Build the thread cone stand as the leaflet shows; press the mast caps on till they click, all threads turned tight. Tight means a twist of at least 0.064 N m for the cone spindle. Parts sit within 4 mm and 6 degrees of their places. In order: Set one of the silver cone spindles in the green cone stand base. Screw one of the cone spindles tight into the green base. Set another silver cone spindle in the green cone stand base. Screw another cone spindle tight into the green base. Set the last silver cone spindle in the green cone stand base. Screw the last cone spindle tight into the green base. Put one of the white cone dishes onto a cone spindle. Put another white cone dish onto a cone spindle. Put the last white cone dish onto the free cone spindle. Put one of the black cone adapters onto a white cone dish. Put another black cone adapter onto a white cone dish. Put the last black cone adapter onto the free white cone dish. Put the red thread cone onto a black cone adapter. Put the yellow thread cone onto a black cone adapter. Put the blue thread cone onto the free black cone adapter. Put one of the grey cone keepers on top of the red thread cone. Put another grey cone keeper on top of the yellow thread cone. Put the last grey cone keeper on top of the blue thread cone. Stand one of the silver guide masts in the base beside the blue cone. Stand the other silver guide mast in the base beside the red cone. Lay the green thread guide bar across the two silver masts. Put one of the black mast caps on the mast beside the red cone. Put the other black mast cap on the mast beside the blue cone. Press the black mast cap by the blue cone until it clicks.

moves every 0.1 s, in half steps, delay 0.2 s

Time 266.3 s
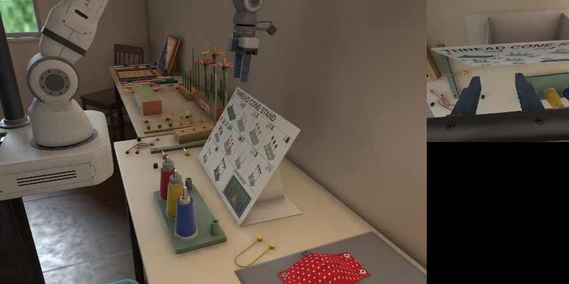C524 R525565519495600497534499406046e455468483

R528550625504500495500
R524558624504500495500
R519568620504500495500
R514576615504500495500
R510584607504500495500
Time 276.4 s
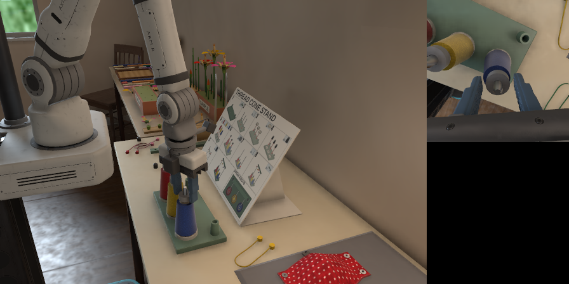C524 R485610419504600505576500435042e452464431

R510424578
R512434600500502500500
R513444612499502502500
R513452619499504502500
R512458620
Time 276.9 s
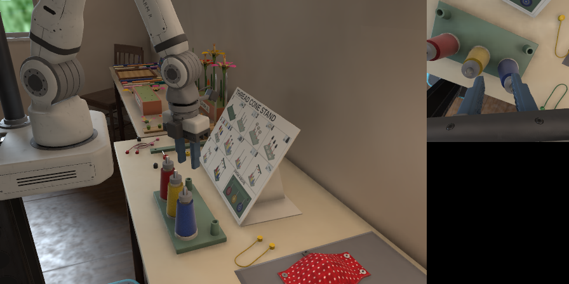C524 R487593436504600504575499434036e437455447

R514464623502504501500
R514466623502504501500
R515470625502504501500
R515472625499504502500
R514474627499504502500
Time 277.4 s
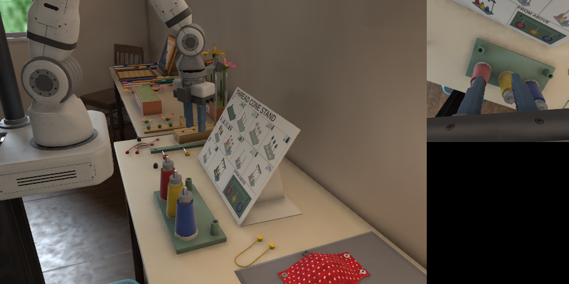C524 R490583467504600503573499432036e430452459

R514474627501504502500
R514476627502504501500
R516478628502504501500
R516480630499504502500
R515482632499504502500
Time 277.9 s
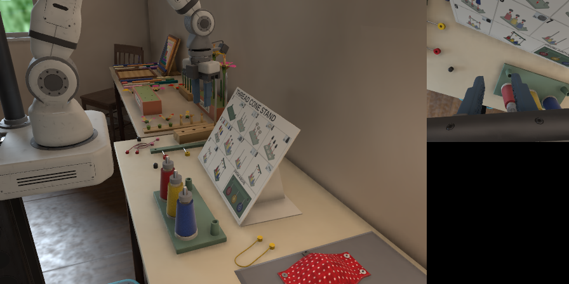C524 R494576498503600502571499429036e432454469

R515482632501504502500
R516484630501504502500
R516486630501504502500
R516488630500504500500
R514488629500504500500
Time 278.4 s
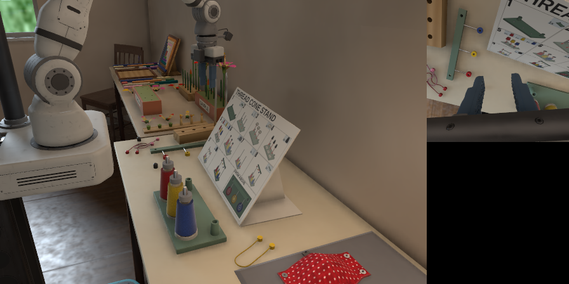C524 R498571531501600501568500427036e439460485

R512490629500504500500
R514492629502504501500
R514494627502504501500
R516498623
R513504612499502502500
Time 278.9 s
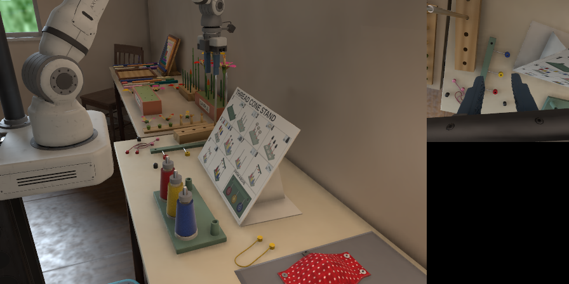C524 R501568564501600500565500424036e445472503

R511510597
R507514567
R504514537
R500508513
hold
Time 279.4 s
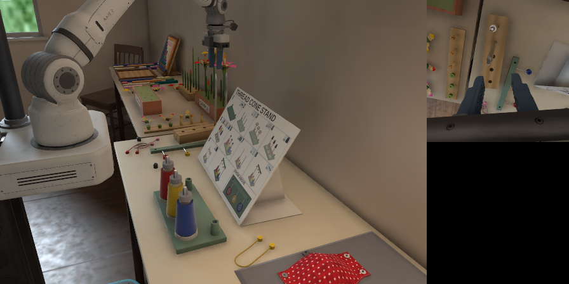C524 R504570588500600499564500423036e450487517

R500500500
hold
R499502502
R503512511496500501500
R507526519491500502500
R506546516
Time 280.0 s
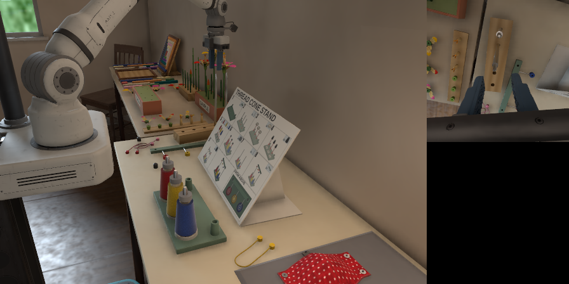C524 R504572589500600499564499423036e451489519

R501560504498500501500
R497566495
R500568494
R501562496
R499550498
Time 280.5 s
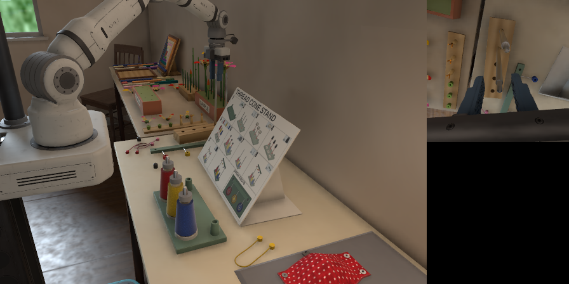C524 R505586591498600496564498423036e453497523

R498526499
R498510499
hold
R501498498500500500464
hold
hold
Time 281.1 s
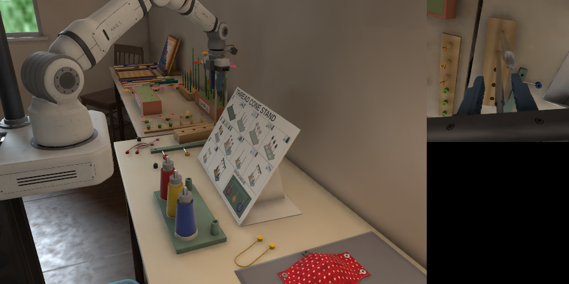C524 R505593591499600496564498423036e454499524

hold
hold
hold
hold
hold
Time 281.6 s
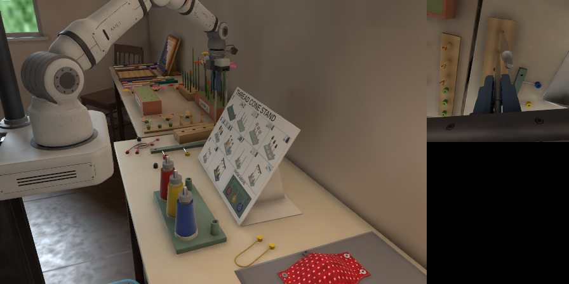C524 R505593591499600496564498423009e454499524

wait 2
R499484502
R499466502
R501444504
R498432499
R491420483500502500500
R480420456500504500500
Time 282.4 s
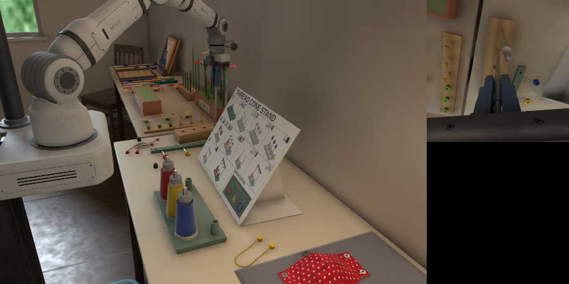C524 R505584591499600496564497423009e453496523

R468426424500504500500
R461438399500504500500
R460452382500506500500
R462460376500506500500
R467468373500508500500
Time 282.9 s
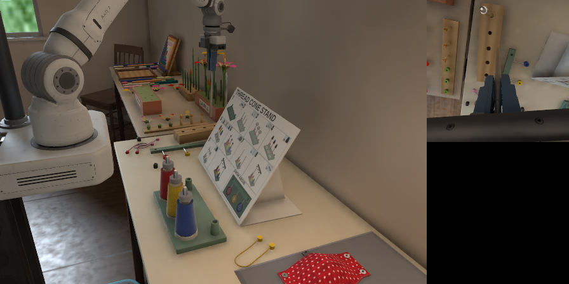C524 R498568575499600496562498421009e444474506

R469472372500508500500
R472478369500508500500
R476482368500508500500
R481486367499508502500
R485488366499508502500
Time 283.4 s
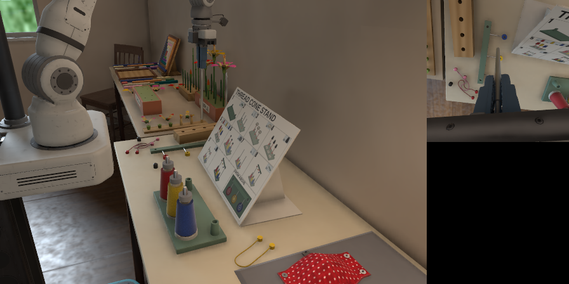C524 R490561542499600498556499417009e432457483

R490490366500508500500
R494492365501510498500
R496494365498510499500
R500498365498510499500
R506500366500508500500
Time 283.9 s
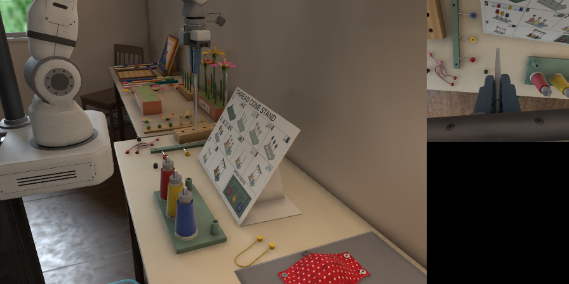C524 R486558505499600499549499413009e420451465

R511502365500508500500
R515506365500508500500
R517508365498510499500
R521512366498508499500
R525514368499508498500
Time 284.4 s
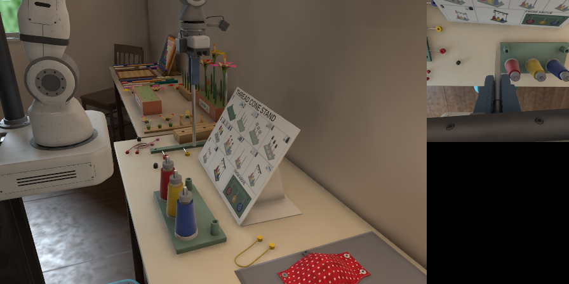C524 R488559475499600500543500410009e413449456

R530520369501508498500
R534524370500508500500
R540530372498506499500
R543536377498506499500
R541546391
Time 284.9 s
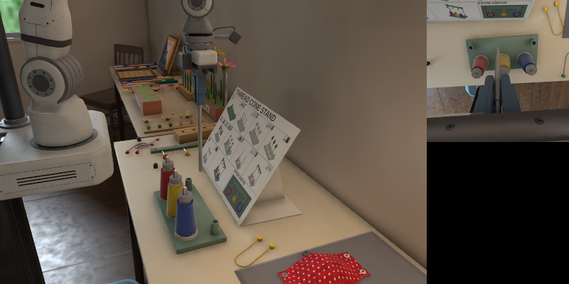C524 R494564442500600501537501407009e422450451

R534552412498504499500
R525548445
R514536473
R507518492
R503506497
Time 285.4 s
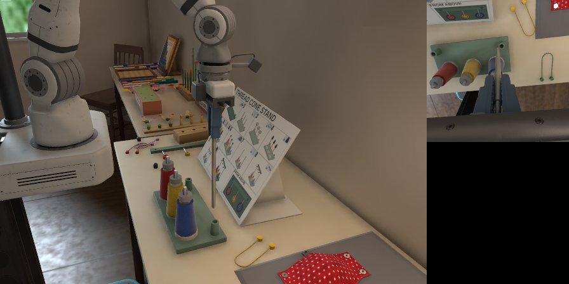C524 R502576420500600500534500406009e437455442

hold
R500500500
R500502500
R500508500
R499516498502500501500
R499520498
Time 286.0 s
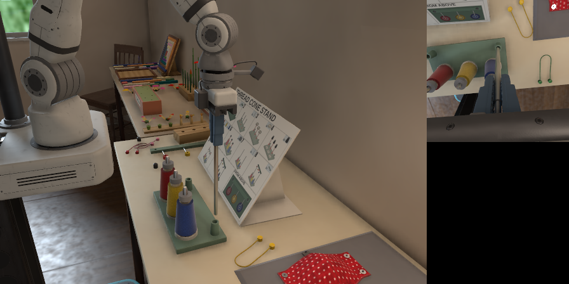C524 R503577420500600500534500406009e438456442

R499520498
hold
hold
hold
hold
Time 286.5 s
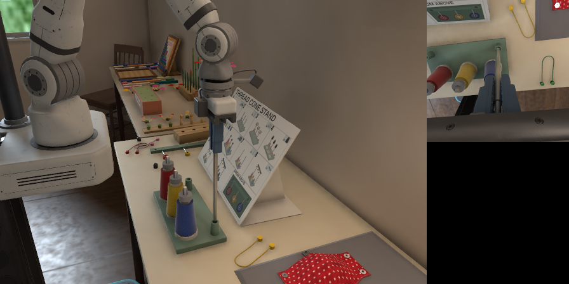C524 R502581419500600501534501406009e440457441

R501500498
R500504500
R500510500
R500512500
R500512500
R498512499
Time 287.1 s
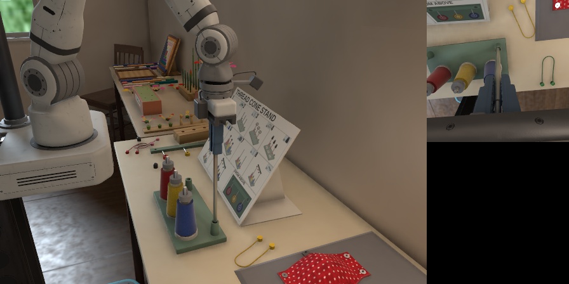C524 R502583419500600500534500406009e442457440

R500512500
R500512500
R500510500
R500510500
R500512500
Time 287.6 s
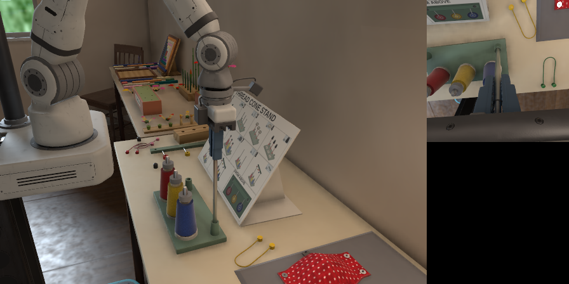C524 R502586419500600500534500406009e444458440

R500512500
R500512500
R499512502
R500512500
R500510500
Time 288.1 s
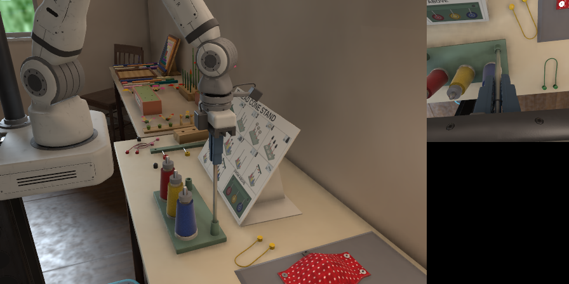C524 R502589419500600500534500406009e446459439

R500510500
R498508501
hold
hold
R500504500
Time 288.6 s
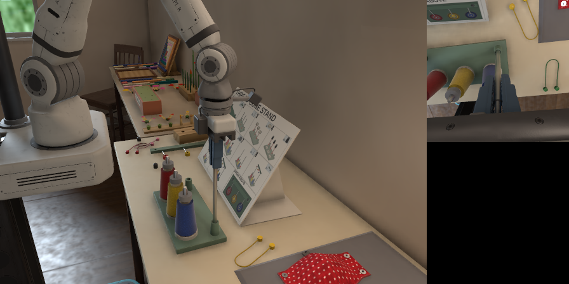C524 R502591419500600500534500406009e447460438

R500500500500500500500
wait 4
R500500500500500500510
R500500500500500500505
hold
hold
hold
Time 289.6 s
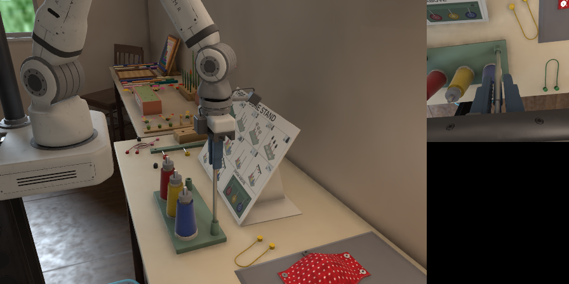C524 R502591419500600500534500406015e447460438

hold
hold
hold
R500486500
R500468500
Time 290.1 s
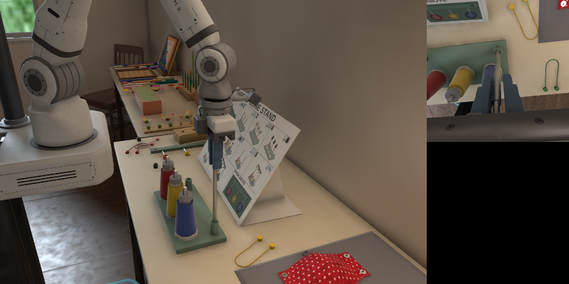C524 R502591419500600500534500406014e447460438

R500448500
R500436500
R500430500
R502430501501500502522
R501440511
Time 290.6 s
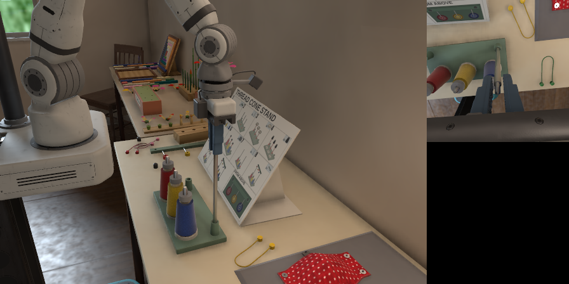C524 R502578419501600500534500406014e438456441

R504454528
R504470564
R507480598
R508488621
R510492630
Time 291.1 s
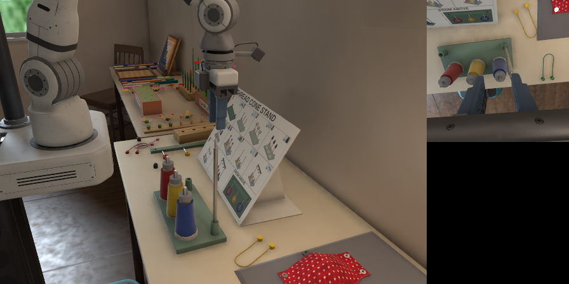C524 R503567434499600500534500406036e431453447

R509496632
R511498633
R510498634
R510500634
R508500634
